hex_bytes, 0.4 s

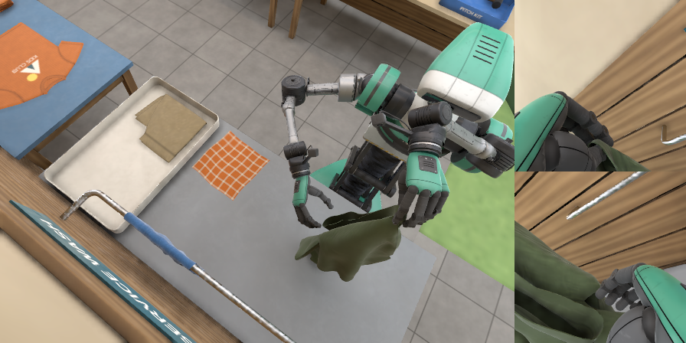R 258 882 249, 75 33 -57, -61 1 -79, 61, tips 15 9 124, 21 85 125, 4 85 125, -13 85 122, -28 87 109. L 327 572 159, -13 75 -65, 23 66 71, 0, tips 13 -48 121, 22 -54 125, 2 -55 125, -12 -48 122, -27 -50 109. Base. Camera 1234, 5 91 41, 100 -6 0

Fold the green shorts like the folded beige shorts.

7FB80B9797FA7E27E76267FF80C8008017F08008067F28008008008008007F3800800800800800800800FFF800800800800800800800800800800800800800800800800800800
